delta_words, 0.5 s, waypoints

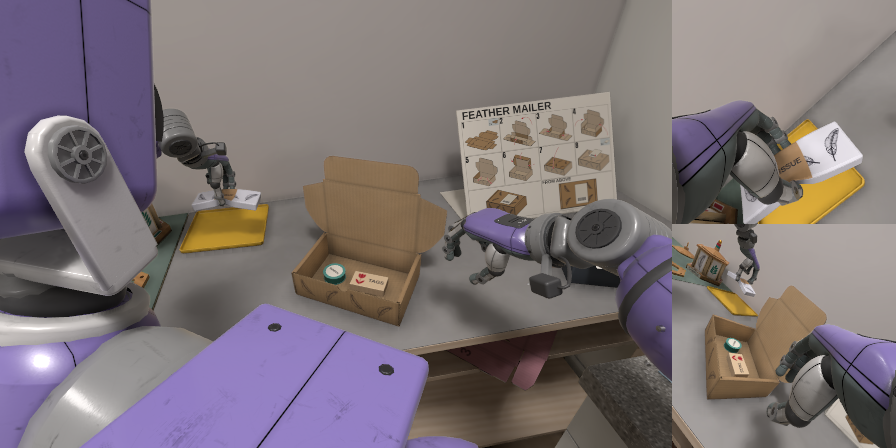R 178 384 418, -17 94 30, -46 -34 82, 35, tips 15 22 124, 24 72 125, 7 72 125, -10 40 66. L -303 410 746, 0 100 1, -5 1 -100, 42, tips 15 -17 125, 24 -74 125, 6 -74 125, -10 -41 64. Base. Camera 558, -4 57 82, 100 7 0

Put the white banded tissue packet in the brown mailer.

R up 1 tipaway 0 open 1t500500500i500500500m500500499r500500500 L right 80 near 100 cw 17 close 15t500497500i500502500m500501500r500500501 B499500500
